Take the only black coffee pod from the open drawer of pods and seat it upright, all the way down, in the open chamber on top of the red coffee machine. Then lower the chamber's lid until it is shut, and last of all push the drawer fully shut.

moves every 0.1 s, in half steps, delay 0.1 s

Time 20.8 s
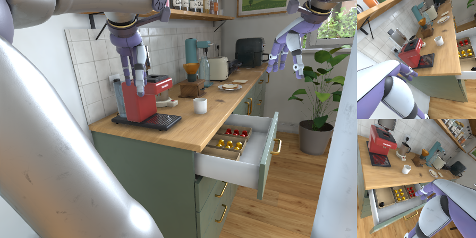C521 R579529411499600500482500598105t516488636i528615637m506616638r482616634 L475530392500600500517500402106t517512636i528385637m505384638r482384634

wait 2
Lr501510502
Lr504541499
Lr506569479
Lr505568459
Lr503541463
hold
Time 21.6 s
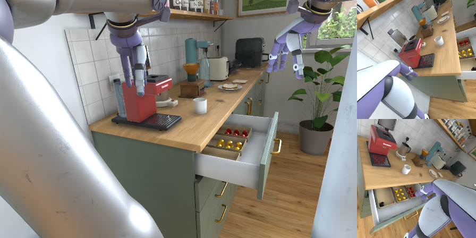C521 R579529411499600500482500598105t516488636i528615637m506616638r482616634 L475530392500600500517500402106t517512636i528385637m506384638r488452616

Lr500505490
Lr500503492
R506510501497494501500 L511510509500498500500t500494501i499506501m500506500
R516528504491486504500 L531524522502496501500t500489501i499511501m500512500
R526548507487478507500 L550542534502494501500t500488501i499512500m500512500
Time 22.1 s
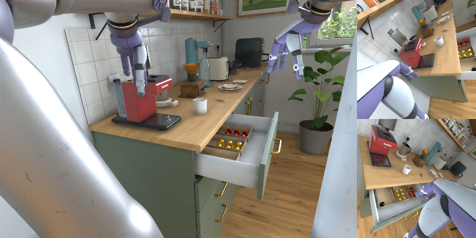C521 R580530411499600498479502598105t516488636i528615637m506616638r482616634 L476531394500600500518500402104t517509637i528389638m505388638r489469589

R534562509484472507500 L560554540503494499500t500488500i499510500m500512500
R542574512488468509500 L564562545504492500500t500489500i499510500m500512500
R546584512491468511500 L566564546504492500500t500489500i499511500m500512500
R550590509495468509500 L568564547505492498500t500488500i499510500m500512500
R551596507500468509500 L570564548505490498500t500489500i499510500m500512500
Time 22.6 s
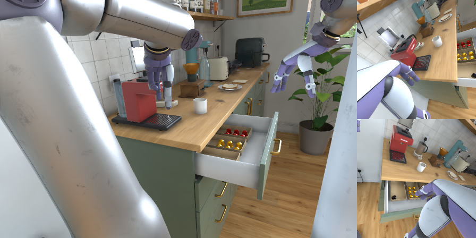C521 R589549413492599486452508587105t516488636i528615637m506616638r482616634 L493547405500600502525502403067t517490637i526407638m506408638r489469589

R548598504504470509500 L571558549504490500500t500490500i499511500m500512500
R546600503504472509500 L573552549504490500500t500491500i499512500m500512500
R541604500506472510500 L575550550505490498500t500491500m500505500
R537604500510474510500 L577548551505490498500t500492500i499507500m500505500
R530604499512476511500 L577544551504490500500t500497499i500504499m500504499r500501499
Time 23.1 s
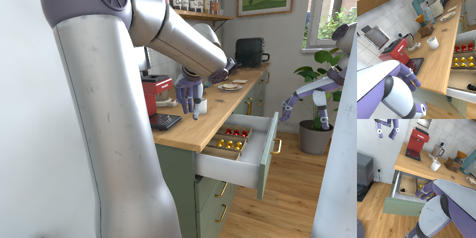C521 R600574415487598487432500573105t516488636i528615637m506616638r482616634 L511561417499600506534506406038t517477637i525422638m506423638r489469589

R526608498514476512500 L578544552504490500500t501489497i499509498m500509497r500502495
R519606499517478514500 L578548550505492498500t500499500i500502500m500501500r500500499
R512604502519480515500 L576552549504492497500t500493499i500503499m500502499r500500498
R503600506522484514500 L568562547503492499500t499504502i500496501m500496502r500499503
R498590512524486515500 L560570544504492500500t500503501m500497501
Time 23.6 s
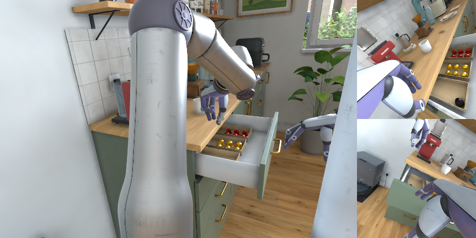C521 R606603416476597499420481557105t516488636i528615637m506616638r482616634 L532574430499600509542508410024t517469636i524429637m505428637r489470586

R494578515522490514500 L549580539504494500500
R492566514521492512500 L540586531503496499500
R491554513519496511500 L528588524503496499500
R491544513516498509500 L517586519
R494528511509498505500 L511576513
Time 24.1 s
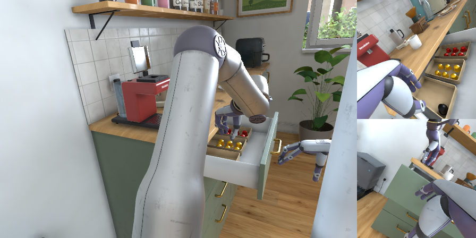C521 R605623420465592516419461544105t516488636i528615637m505616638r482616634 L544596440498599511547510412029t517471637i525426638m505426638r489469589

R498512504 L506570510501500498500
R500502500 L503558506
L502552505
L501534503
hold
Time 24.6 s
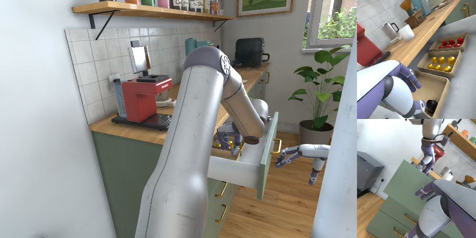C521 R604627422463591519420458542105t516488636i528615637m505616638r482616634 L546615442498599511548511413029t517471637i525426638m506426638r489469589

L500502500
hold
hold
L497510501
L496530500
L495544502500498500500
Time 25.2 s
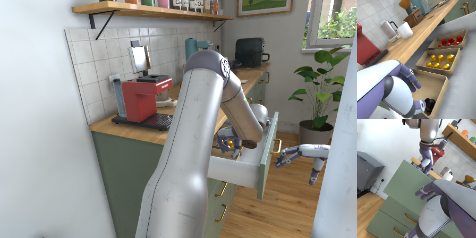C521 R604626422463591519420458542105t516488636i528615637m506616638r482616634 L545619442498599511548511413029t517471637i525426638m506426638r489469589

L496544503
L496538503
L494530506
L492518514
L486510525
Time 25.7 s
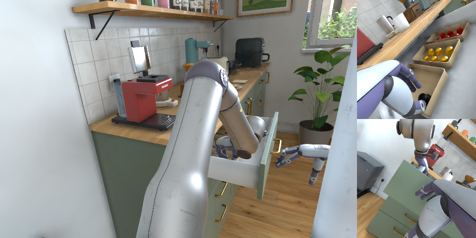C521 R604626422463591519420458542105t516488636i528615637m506616638r482616634 L544628444498599511548511413029t517471637i525426638m505426638r489469589

L486504522
hold
hold
hold
L504510497
L508520493
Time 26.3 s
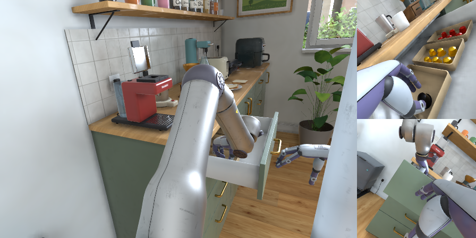C521 R604626422463591519420458542105t516488636i528615637m505616638r482616634 L542629447498599511548511413029t517471637i525426638m505426638r489469589

L507518495
hold
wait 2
Lt500494500i499506500m500505500
hold
Lt500494500i499506500m500505500
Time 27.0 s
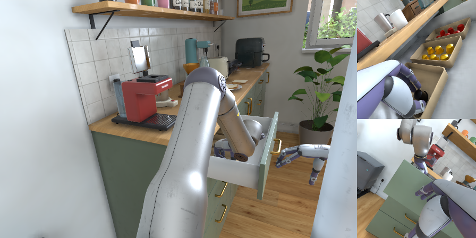C521 R604626422463591519420458542105t516488636i528615637m506616638r482616634 L543632446498599511548511413027t517470637i524427638m506426638r489469589

Lt500499500i500501500m500505500
Lt500495499i500503499m500502499r500500499
Lt500490497i500506498m500504498r500501495
Lt501489497m500503498
Lr500501495
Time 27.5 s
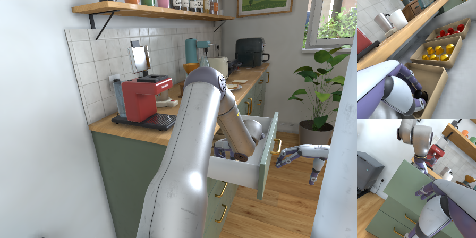C521 R604626422463591519420458542105t516488636i528615637m506616638r482616634 L543632446498599511548511413019t517467637i524431638m505431638r489470586

Lt501490497i500506498m500505498r500501495
Lr500501495
Lt500490497r500501495
Lt501489497r500501495
Lr500501495
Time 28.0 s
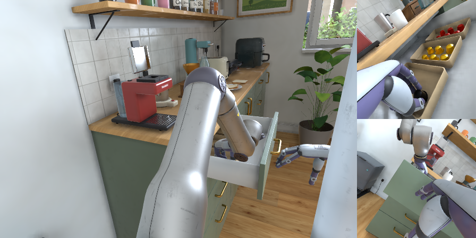C521 R604626422463591519420458542105t516488636i528615637m506616638r482616634 L543632446498599511548511413019t517466637i524431638m506431638r489471579

L497490501m500505498r500501495
L495470502t501488497i499507498r500500495
L500450500503502499500m500505498
L508434493509506500500m500505498
L511420492512508500500
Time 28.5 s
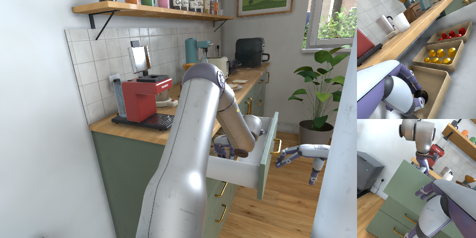C521 R604626422463591519420458542105t516488636i528615637m505616638r482616634 L543624446499599513547512413016t517465636i524432638m505431637r489472571

L509406496512508500500t500489497m500506498
L497402501512508500500
L482402508510506499500
L469404515507504499500
L461406517506504501500
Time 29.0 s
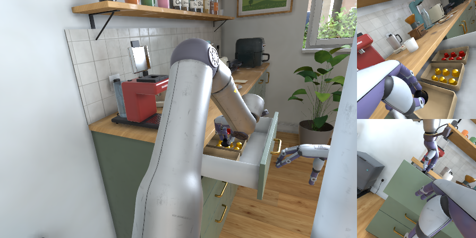C521 R604626422463591519420458542105t516488636i528615637m505616638r482616634 L543601447500597523542521411016t517465636i524432638m506432638r489472571

L454408521506504501500
L451412523505504498500
L447414526505502498500
L444414526504502500500
L443416528504502500500
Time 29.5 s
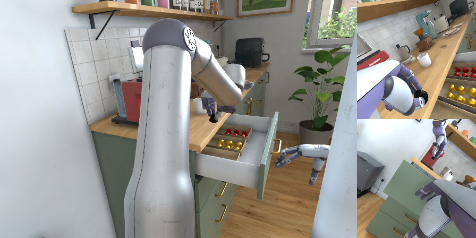C521 R604626422463591519420458542105t516488636i528615637m505616638r482616634 L529574454502596529538526411016t517465636i524432638m505432638r489472571

L441418529506502501500
L441424529504504500500
L435424531504504500500
L434424532504502500500
L432428533506502501500
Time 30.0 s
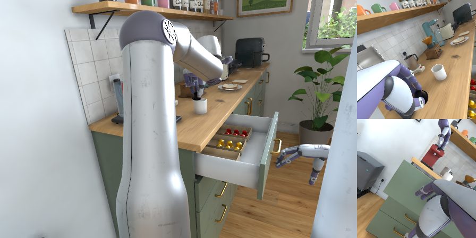C521 R604626422463591519420458542105t516488636i528615637m505616638r482616634 L513552462503595533536529411016t517465637i524432638m506432638r489472571

L431434535506502501500
L427436537504502500500
L426442539504502500500
L421450539504502500500
L424462538504502500500
